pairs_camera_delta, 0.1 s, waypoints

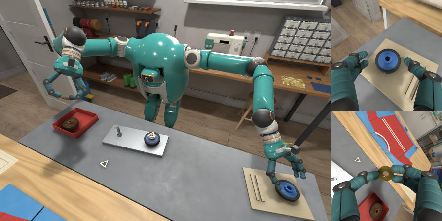R -359 -41 553, -11 99 -12, -77 -16 -62, 23, tips 0 -24 130, 12 16 130, -12 17 131. L 439 247 563, 34 94 -8, -92 32 -24, 81, tips 0 48 146, 12 -51 147, -12 -50 147. Base. Camera 617, 1 -77 -64

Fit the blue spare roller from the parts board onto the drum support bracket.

R: position x=+1 y=+0 z=+0 grip=-15 thumb thumb_x=+0 thumb_y=+8 thumb_z=-4 index index_x=+0 index_y=-3 index_z=-1 middle middle_x=+0 middle_y=-6 middle_z=-2 | L: position x=+6 y=+24 z=+7 rotation rx=-0.2 ry=+0.6 rz=+0.4 grip=-4 thumb thumb_x=+0 thumb_y=-2 thumb_z=+0 index index_x=+0 index_y=+5 index_z=+0 middle middle_x=+0 middle_y=+5 middle_z=+0 | base forward=+0 left=+0 turn_left=+0.0
